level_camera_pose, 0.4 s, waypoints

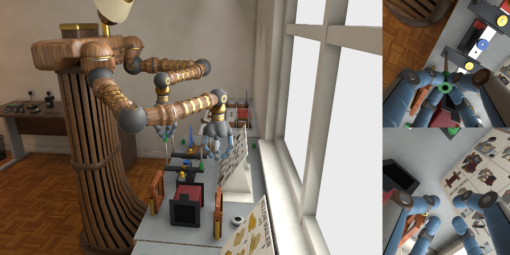R 112 596 1249, 0 100 0, 99 0 -15, 36, tips 0 -28 179, 28 0 179, 0 28 179, -28 0 179. L -148 544 1402, 0 100 -1, 41 1 91, 18, tips 0 16 178, 18 0 178, 0 -21 179, -19 0 179. Base. Camera 835, -1 34 94, 100 2 0
R528649562500600500599500485036t500500500i500500500m500500500r500500500 L463636601500600499541501591018t500500500i500500500m500500500r500500500 B500500500

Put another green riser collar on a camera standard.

Ri501500500 L463637601500600499541501591003t500489494i484500491m501520489r518496490
